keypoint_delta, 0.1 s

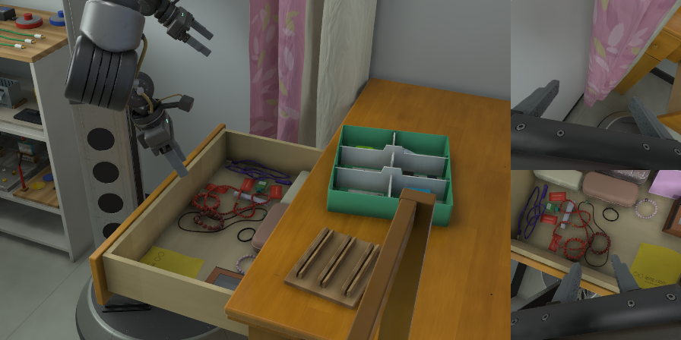R -158 725 1140, 41 91 7, 17 0 -99, 47. L -138 687 1736, 77 64 2, 1 2 -100, 110. Base. Camera 1526, 0 54 84, 100 0 0

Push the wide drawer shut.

R441510510495500505503500506 L500500500 B500500500
